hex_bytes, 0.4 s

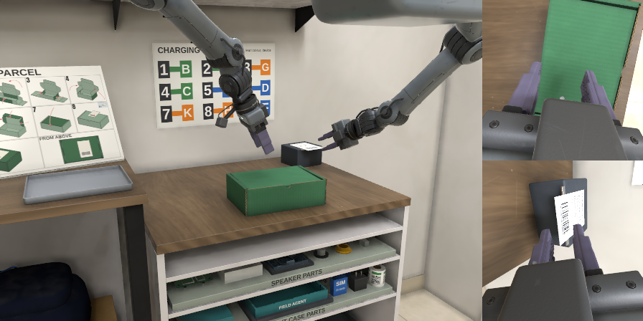R 300 312 1439, -58 47 67, -31 -88 35, 28. L 63 250 1137, 38 89 24, 34 11 -93, 54. Base. Camera 414, 0 25 97, 100 1 0

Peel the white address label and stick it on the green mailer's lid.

8097FD7FB800800800B3B8008008008008008006C7800800800
